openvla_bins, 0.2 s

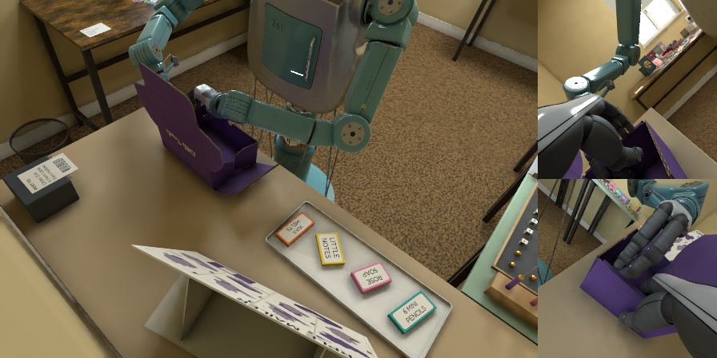R -270 -156 1109, -8 65 75, 66 60 -45, 6, tips 15 51 122, 21 71 125, 4 72 124. L -197 -199 1080, -36 33 87, 60 80 -6, 26, tips 15 -26 124, 21 -68 126, 4 -68 126. Base. Camera 790, 8 -65 -76

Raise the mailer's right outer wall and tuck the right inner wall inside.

128 128 128 128 128 128 0 128 128 128 128 128 128 128 128 128 128 128 128 128 128 128 30 128 128 128 128 128 128 128 128 128 128 128 128
